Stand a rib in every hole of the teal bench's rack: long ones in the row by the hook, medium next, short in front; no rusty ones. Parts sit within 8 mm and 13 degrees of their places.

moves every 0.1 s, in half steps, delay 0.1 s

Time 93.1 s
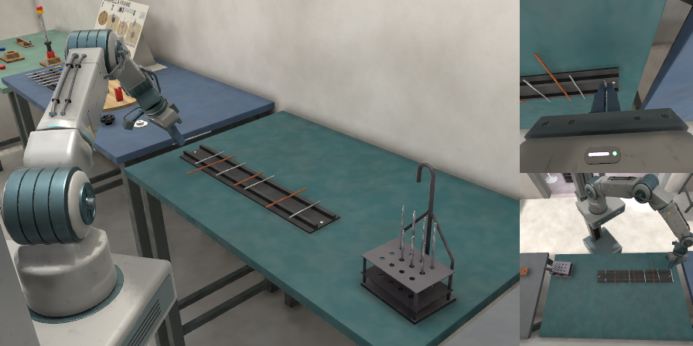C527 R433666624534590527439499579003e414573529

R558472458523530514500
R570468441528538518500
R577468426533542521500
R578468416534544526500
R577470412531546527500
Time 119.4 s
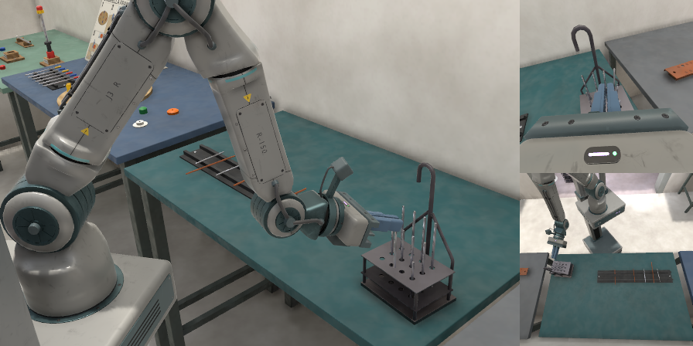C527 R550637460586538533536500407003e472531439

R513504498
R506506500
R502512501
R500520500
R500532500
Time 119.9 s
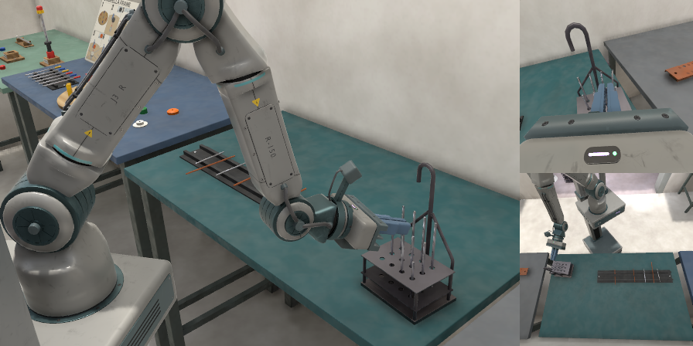C527 R552639460586538533536500407003e474533439

R500546500
R500552500
R500552500
R500542500
R500528500
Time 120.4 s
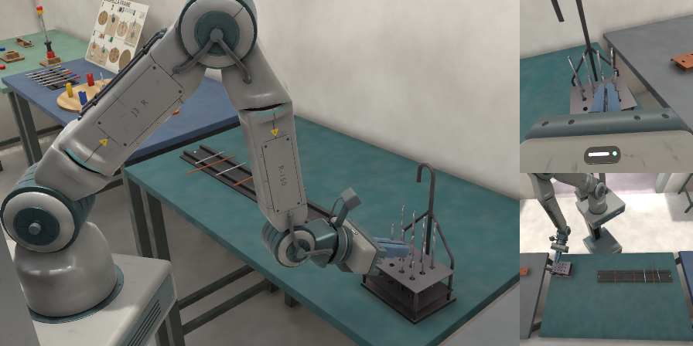C527 R553652460586538533536500407003e484542439

R500516500
R500508500
hold
hold
R500500500500498500510
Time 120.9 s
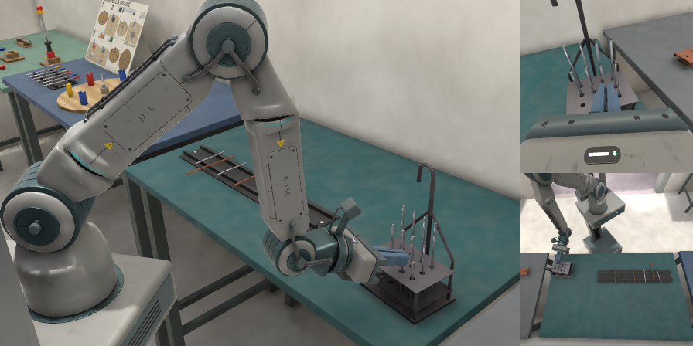C527 R553655460586538533536500407003e487546439

hold
R496500499
R485494495
R473486493498500499500
R457484509490492499500
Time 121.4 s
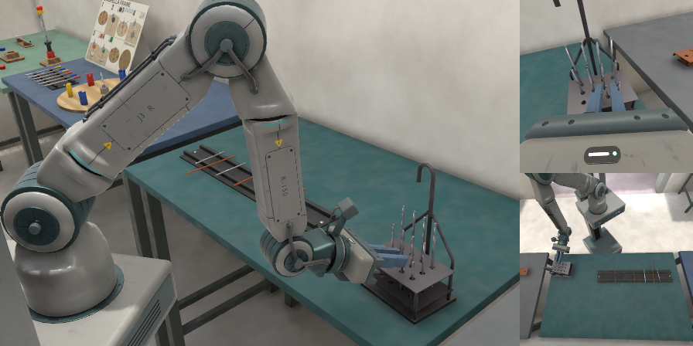C527 R551654459586538534537500407013e486545439

R447486533478484497500
R446490569466472495500
R450496595456464494500e467472563
R452498608453460491500e465474569
R451498610454456491500
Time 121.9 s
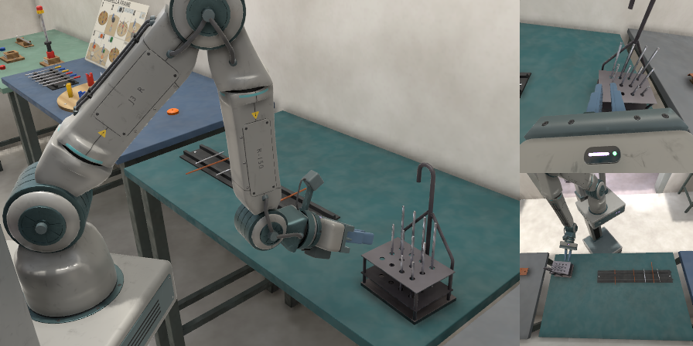C527 R537651476579546541556472422013e479538448

R454500609457454490500
R454502607459452489500
R455502605460450487500
R453502605462448488500
R451504604464446488500
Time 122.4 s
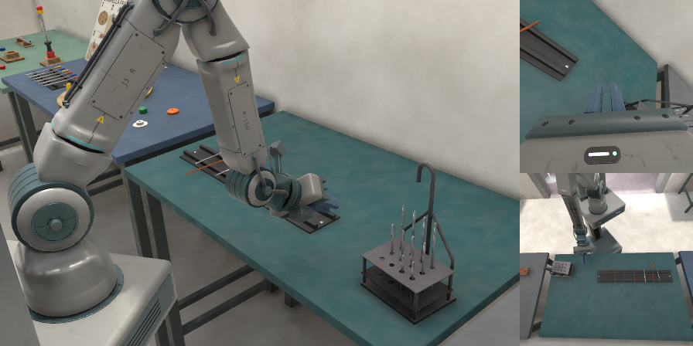C527 R524652505563557553576442471013e469533466

R451504604465446486500
R451504604466446482500
R449504603468446483500
R448506601468448481500
R449508599467448479500
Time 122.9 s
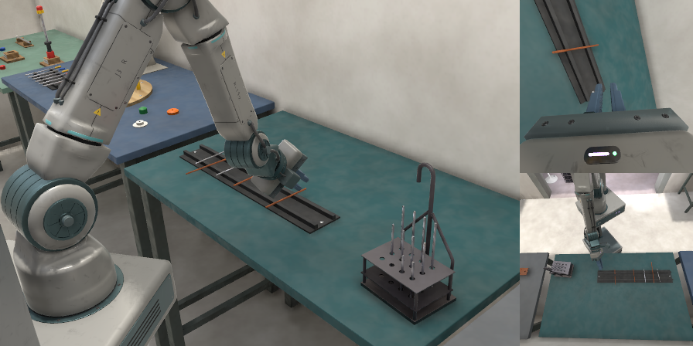C527 R511653533543568560566431530013e459532478

R445510598467450479500
R446508596468450477500
R444508593466450474500
R440512592465452472500
R437514589465454472500
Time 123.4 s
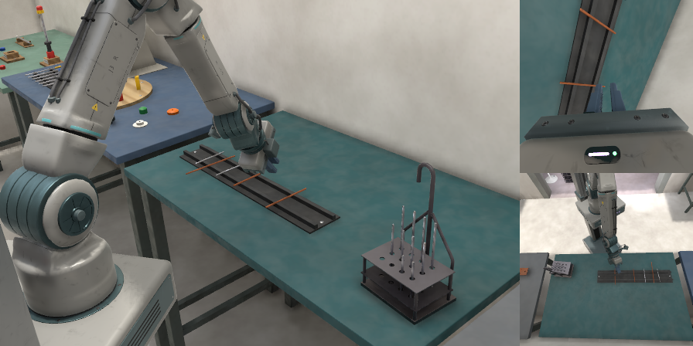C527 R496656559531578554525438575013e447534493

R437514584465454472500
R437514578463454473500
R431518574461454472500
R427520569462452475500
R424524559463452477500
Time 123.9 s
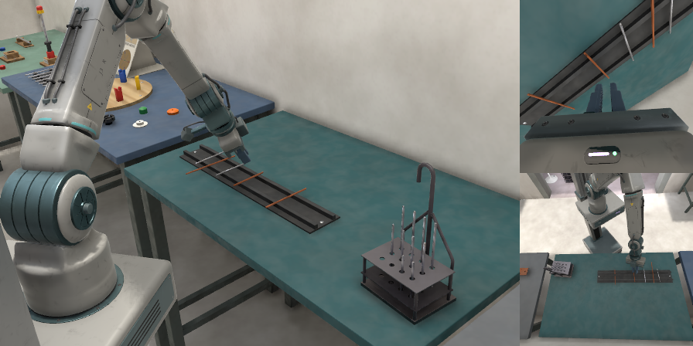C527 R477660581532586539473469591013e433541507

R431524543466456482500
R438522530468462488500
R455516517477472493500
R470512509487480496500
R484508503494490498500
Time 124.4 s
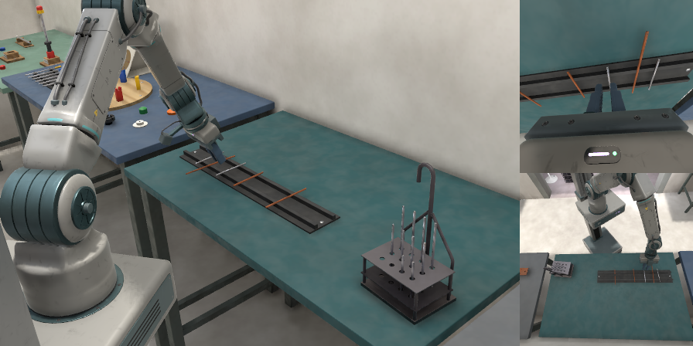C527 R461666591532591525440499580013e432549514

hold
hold
R501498498
R500502500
R502518501e491510510
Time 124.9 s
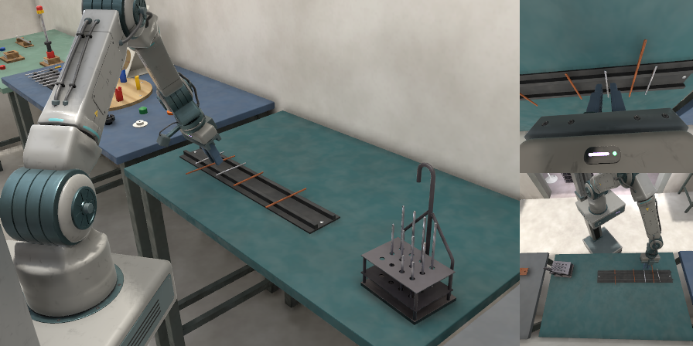C527 R460666591532591525438500578013e431550515

R504534501
R501540503
R502536501
R500528500
R500518500
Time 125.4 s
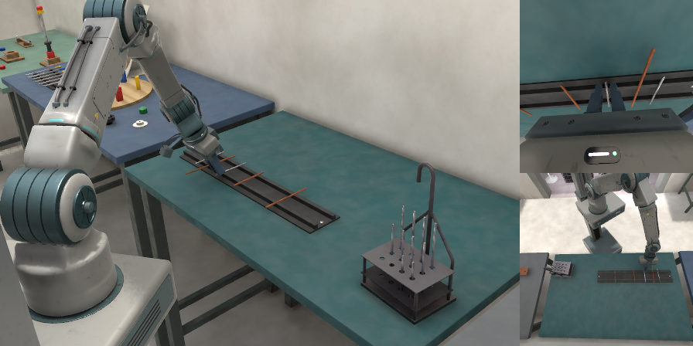C527 R461675591532592525438500579013e430555519

R500508500
hold
R500500500
R500502500500500500487
hold
hold
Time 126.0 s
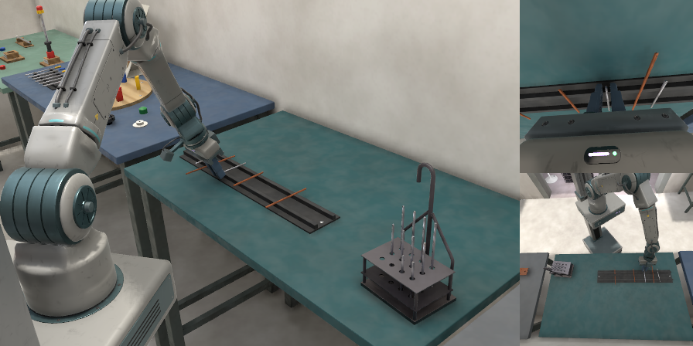C527 R461677591532591525438500578011e429557520

hold
R500492500
R500478500
R497462497
R492448491
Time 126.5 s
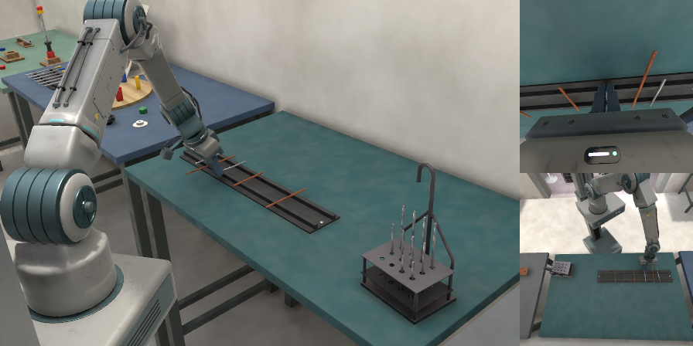C527 R461675591532591525438500578003e430555519

R490452491
R495476496
R500496500
hold
hold
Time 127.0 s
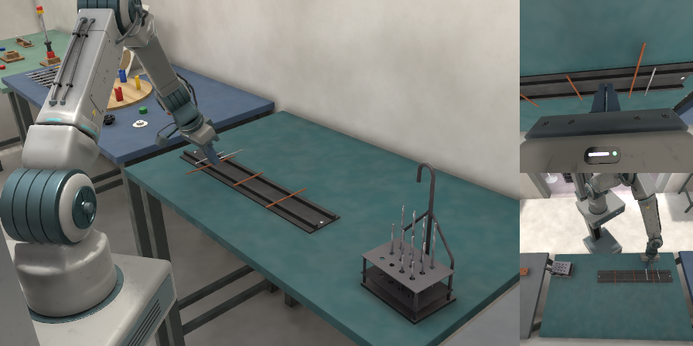C527 R459666590532591525438500578003e430549515

R514494496506510502500
R530488493511520506500
R550478483518530510500
R564472471525540513500
R574466455532548517500
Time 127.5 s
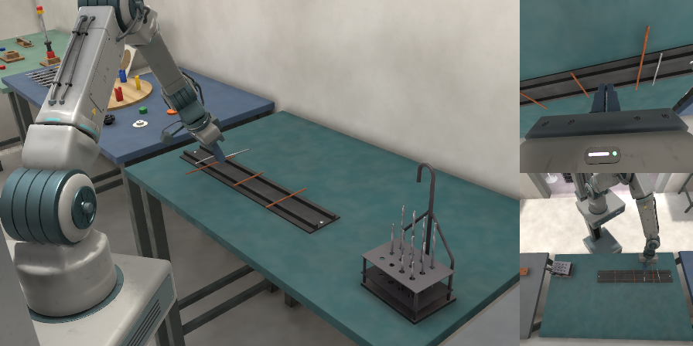C527 R465664588532591528450492586003e431547513

R576466441534552519500
R574468429535552522500
R569470424534554524500
R564472420532554523500
R560474414532552523500
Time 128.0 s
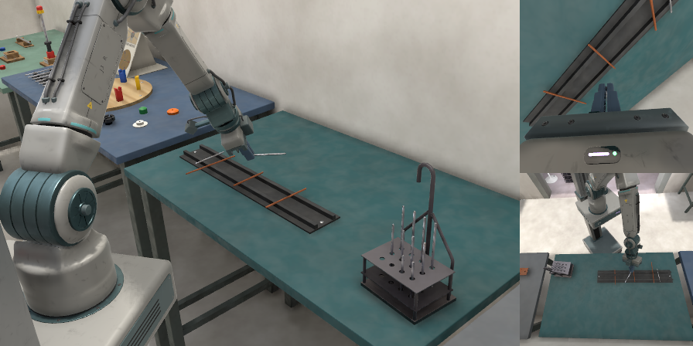C527 R485655572532586540499458591003e436536501

R558476412532552523500
R557476409532554523500
R554478406531554521500
R552480405532554519500
R550480405534556519500
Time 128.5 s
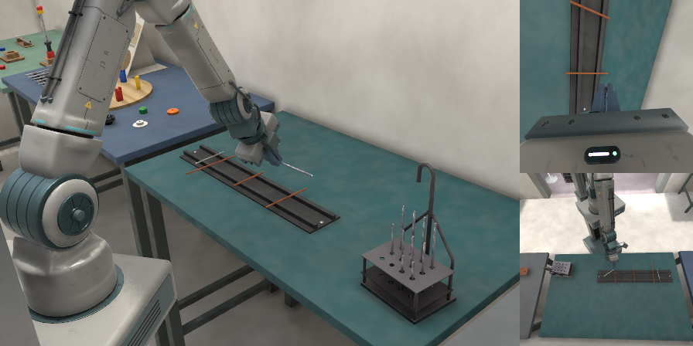C527 R501648547537579549551439561003e445528485

R551480403534556518500
R549482400533554515500
R547482402535554514500e522488444
R547484402536554512500e524492447
R546484399539554511500
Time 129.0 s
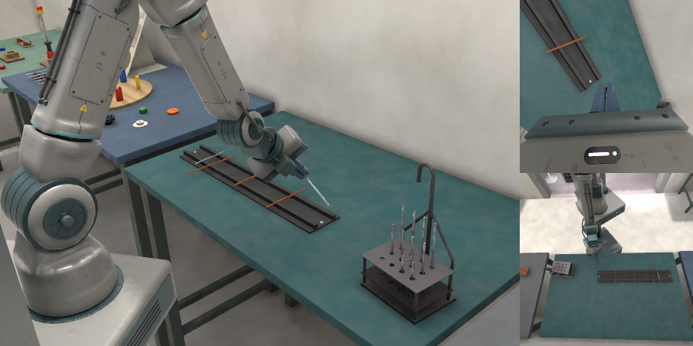C527 R514643521552570550579438505003e451523469

R546486399541554511500
R546486399541552509500
R548488400544550508500
R548488400546550507500
R548490400546548507500
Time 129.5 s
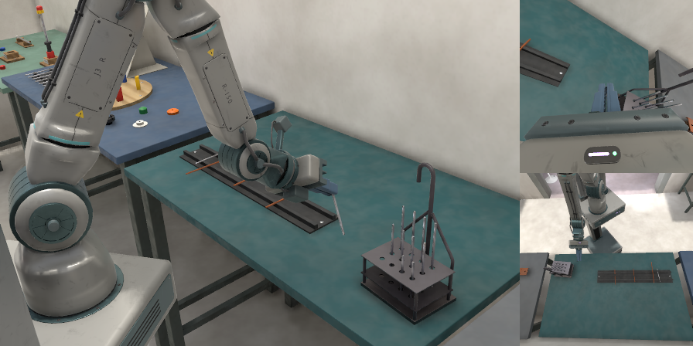C527 R527639493569557544571457444003e457523456

R548492404547544505500
R549496415545538504500
R546498431539532502500
R536500453529524501500
R526504473519514500500
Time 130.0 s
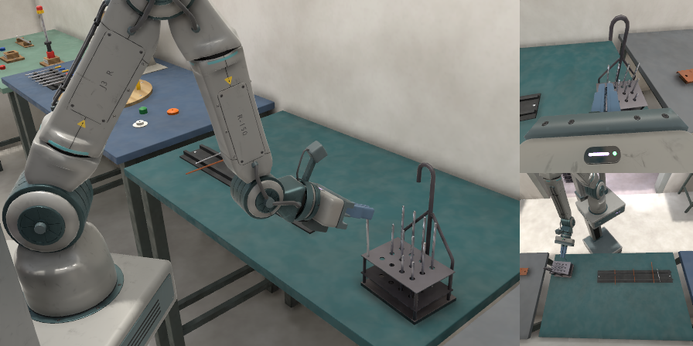C527 R540637469583544535543491410003e467527445

R514504488511508499500
hold
hold
hold
R511500499500500500508
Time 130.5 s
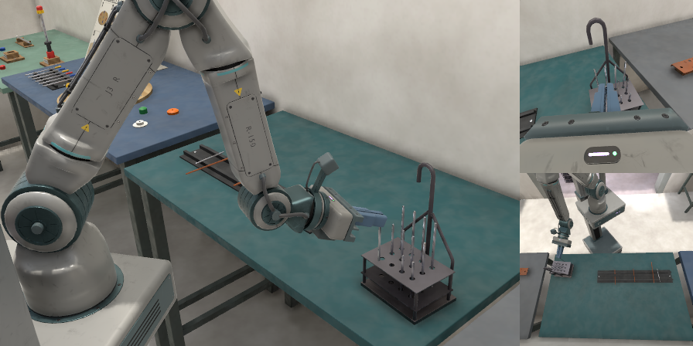C527 R543638466585540533536500407003e470529443

R521500499
R526502498
R521504499
R513504500
R506506500
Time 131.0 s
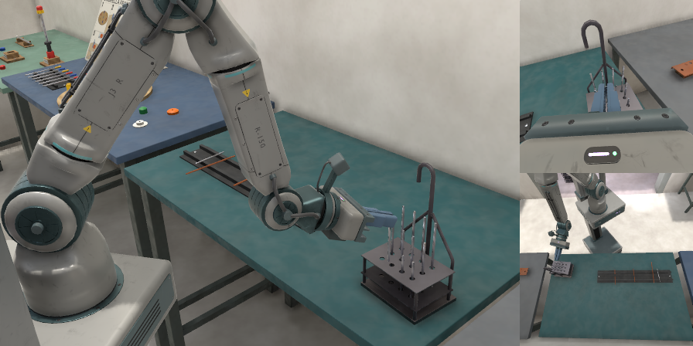C527 R548638465585540533536500407003e472531443

R503512499
R502520501
R500534500
R500546500
R500552500
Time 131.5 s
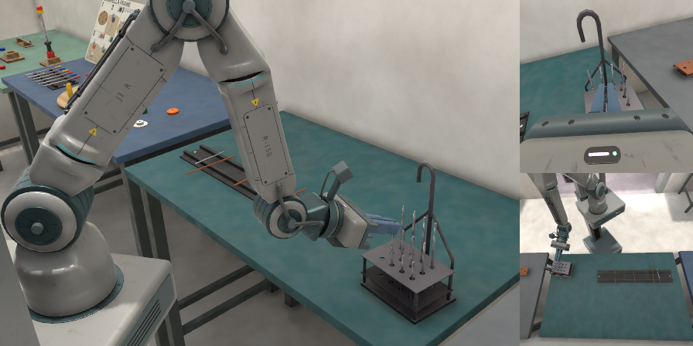C527 R549643465585540533536500407003e476534443

R500552500e541542497
R500542500
R500528500
R500514500
R498508499
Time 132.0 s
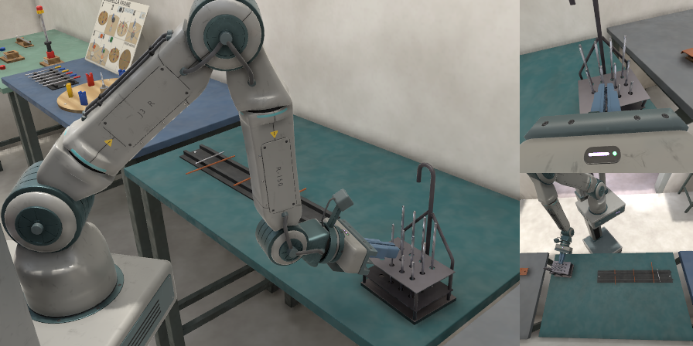C527 R549655465585540533536500407003e486544443

hold
R500500500
hold
hold
R500500500500498500510
hold
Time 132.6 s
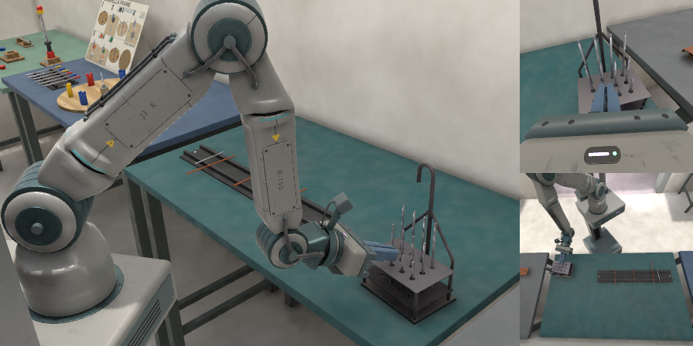C527 R549656465585540533536500407006e486545443

hold
hold
R498498499
R487494496
R473488493497500501500
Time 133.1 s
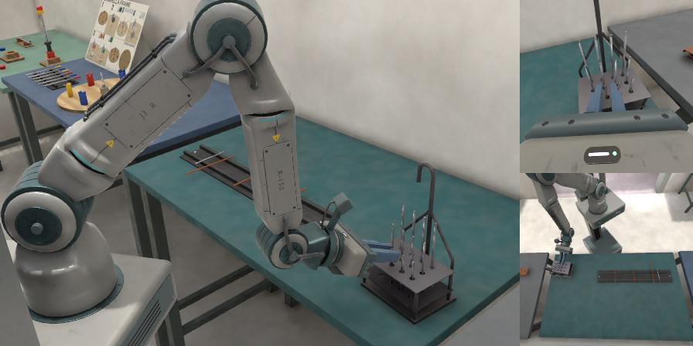C527 R549656465585540534537500407013e486545443

R457484509490492499500
R449484534482480496500
R448490569472466495500
R448494595462458494500
R450498608461454491500
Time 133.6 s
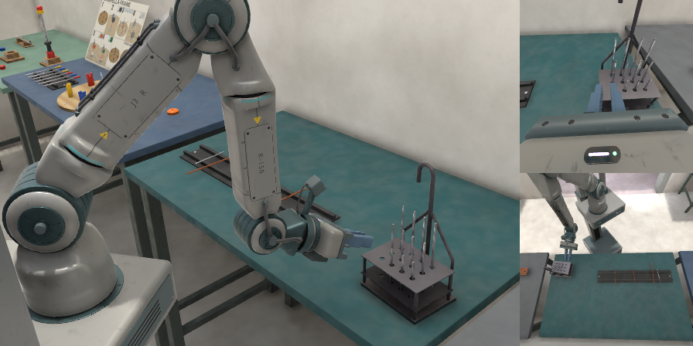C527 R537652475579545542553484417013e481539447

R451498610461452489500
R452500608464450488500
R449498610465450486500
R449500610465452486500
R450500608467452485500
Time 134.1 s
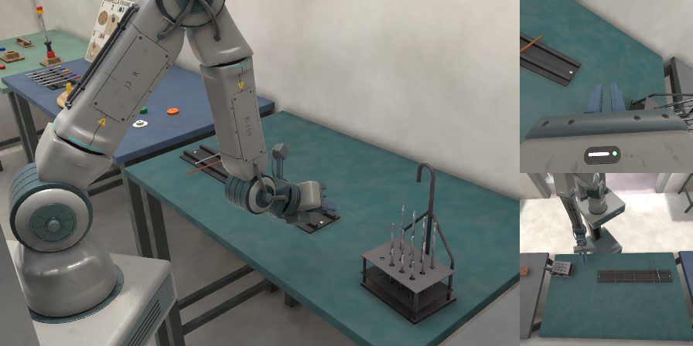C527 R523652505562554557579453460013e471534464

R448502607468452483500e464492545
R449502605468452481500
R448502607468452481500
R446504607469452479500
R445504604471454478500
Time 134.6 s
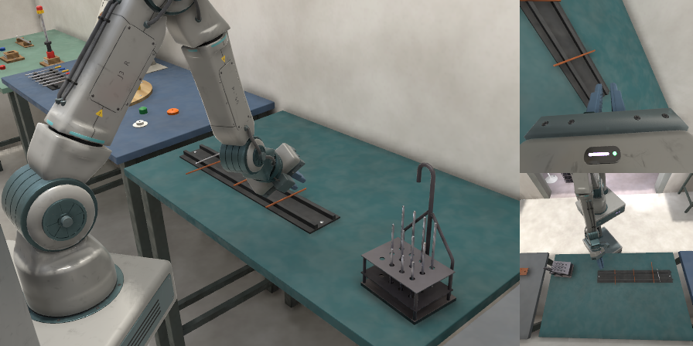C527 R509653534544564563575435514013e460532478

R446504602471454478500
R443504603470456477500
R444506602468456475500
R440508600469456473500
R440508598469456471500
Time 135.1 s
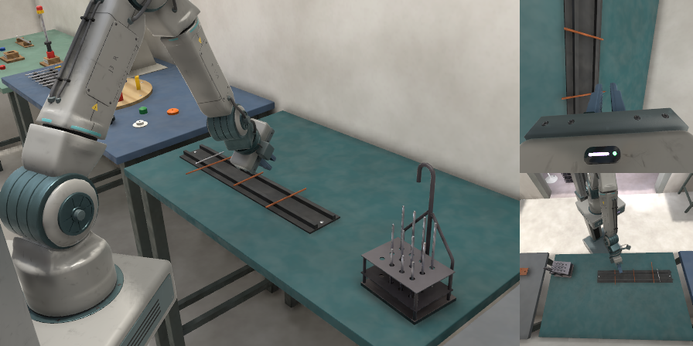C527 R493654562533574559543433560013e447534493

R437508595469458471500
R436510593469458471500
R435512590467458472500
R433512588467458472500
R429514582467456472500
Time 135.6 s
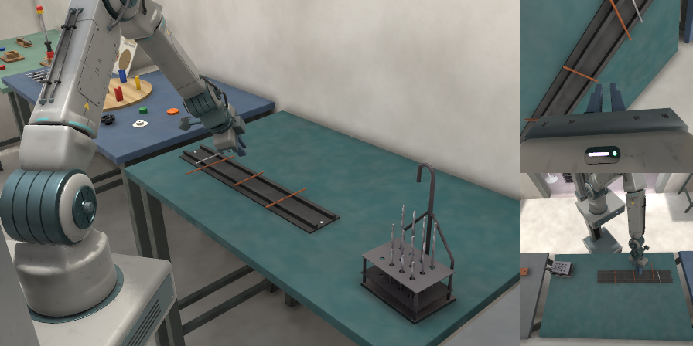C527 R476657588531582548496450587013e430541508

R425518576466456474500
R422520571464456476500
R419522562465454478500
R422524546468458483500
R431522530473464487500
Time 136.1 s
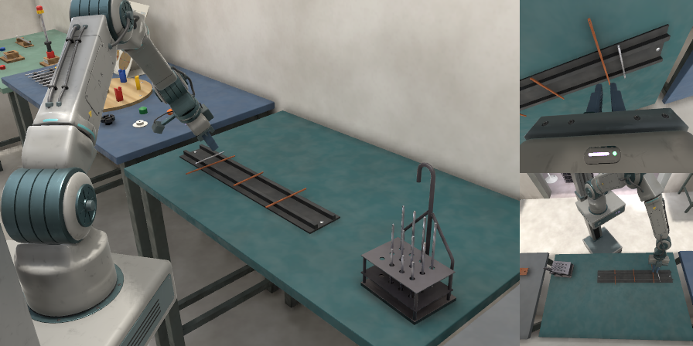C527 R455663607533588534450486585013e424553519

R448518517480474491500
R466512508487482496500
R483506501
R496500501500498500500
R500500500
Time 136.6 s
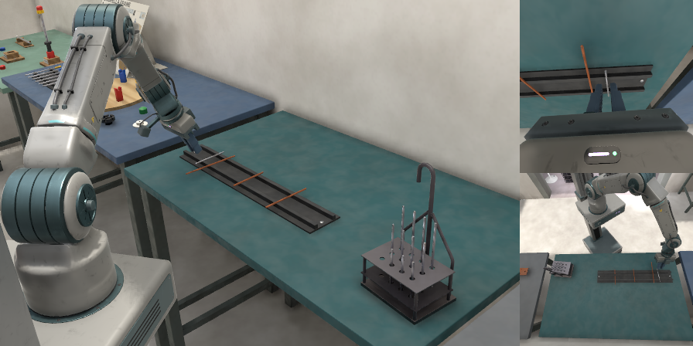C527 R444666610532591527435500576013e422560523

R500500500500500500500
R500504500
R502518501
R504534501
R503540503
R501538503
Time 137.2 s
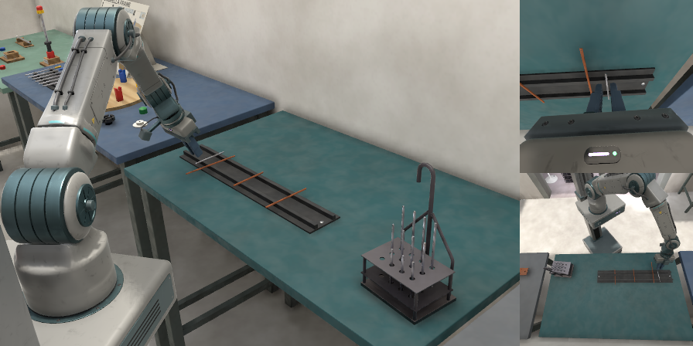C527 R445670610532591527435501576013e422563525

R500528500
R500516500
R500508500
hold
hold
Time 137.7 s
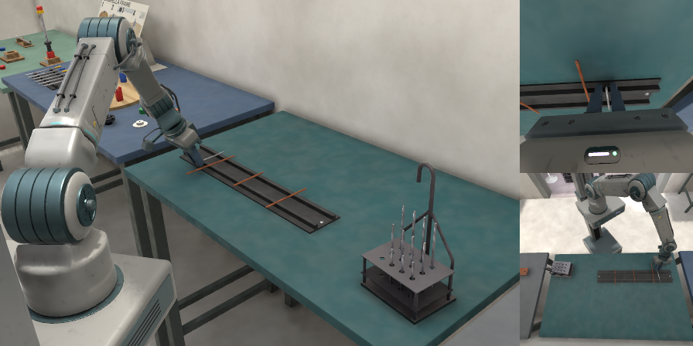C527 R445677610532591527435500576013e422567527

R500500500500500500487
hold
hold
hold
R500498500
R500488500
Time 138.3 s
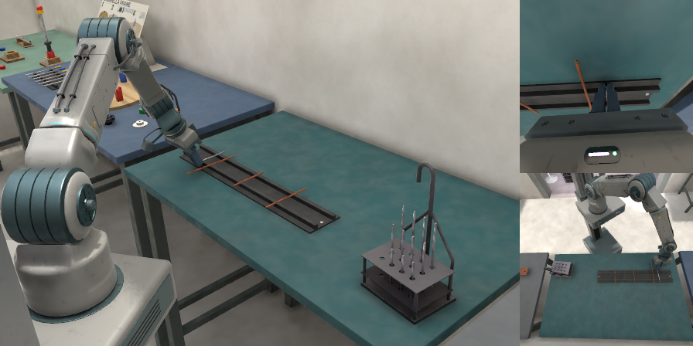C527 R445677611532591527435500576003e422567527

R501472498
R496454494
R490446491
R492464493
R496486499
